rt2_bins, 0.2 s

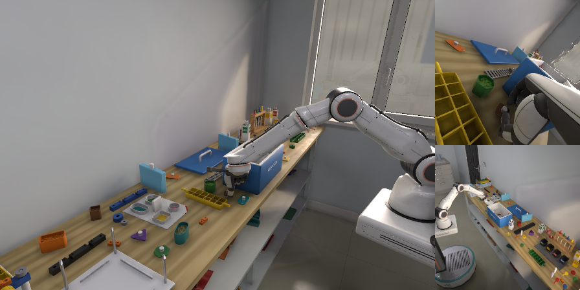R 717 258 16, 13 -10 -99, 65 -74 16, 10, tips 24 44 154, 25 89 156, 9 61 105, -14 57 94, -30 56 85. Base. Camera -15 1101 666, 65 -67 -35, -71 -70 2

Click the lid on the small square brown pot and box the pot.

0 128 128 124 128 128 128 237 128 128 128 128 128 128 128 128 128 128 128 128 128 128 128 128 128 128
